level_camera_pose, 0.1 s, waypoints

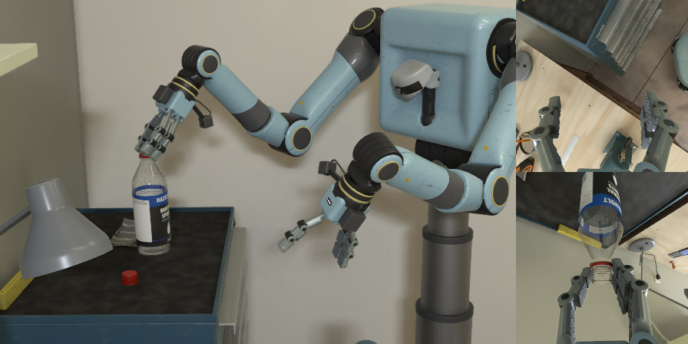R -250 453 1784, -53 77 -37, 59 2 -81, 29. L 83 567 1451, -49 84 23, 82 35 44, 104. Camera 732, -1 27 96, 100 2 0
R437613696447577463559502419029 L521642613451584523582535544104

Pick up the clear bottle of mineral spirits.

R449613679455578456570500429022 L516641616447580526584548524104
